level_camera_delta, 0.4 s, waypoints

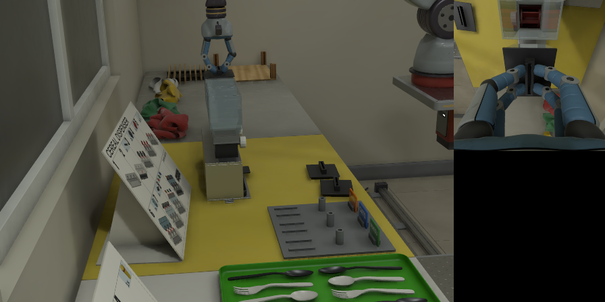R -38 340 1756, 0 100 -1, -99 0 -11, 9, tips 19 -12 146, 18 14 146, -18 12 146, -18 -13 146. Base. Camera 649, -1 33 95, 100 4 0

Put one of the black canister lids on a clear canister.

R500500500500500500506t500496500i500504501m500504500r500496501 B500500500
